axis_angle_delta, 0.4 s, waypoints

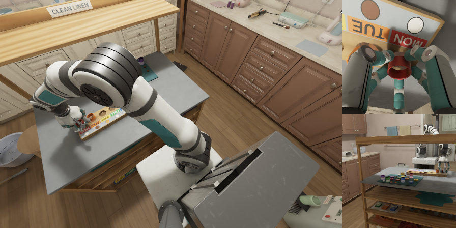R 549 367 56, 18 5 -98, 53 84 14, 38, tips 0 -26 147, 26 -8 146, 16 22 147, -16 22 147, -24 -8 147. Base. Camera -2 149 676, 43 -30 -85, -58 -82 0

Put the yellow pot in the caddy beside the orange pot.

position: 0.1 -0.2 3.5; gripper: 5.4; thumb: 0.0 -0.9 0.0; index: 0.7 -0.2 0.0; middle: 0.4 0.6 0.0; ring: -0.5 0.6 0.0; little: -0.8 -0.3 0.0
